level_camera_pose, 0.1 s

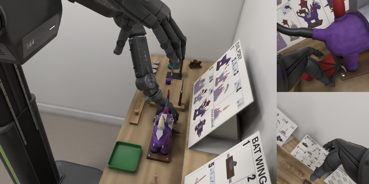R 18 193 350, 0 100 0, 97 0 -23, 81, tips 13 -10 103, 18 89 104, 3 90 105, -11 90 102, -24 88 86. L 133 766 772, -3 97 -23, -100 -3 2, 81, tips 13 7 104, 20 -86 105, 5 -86 105, -8 -34 56, -18 -33 50. Base. Camera 796, 1 62 79, 100 -2 0
R504548338500600500597500477081t500500500i500500500m500500500r500500500l500500500 L533691443497597477400497502081t500500500i500500500m500500500r500500500l500500500 B500500500

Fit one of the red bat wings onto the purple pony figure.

L533694442498597477400498502081
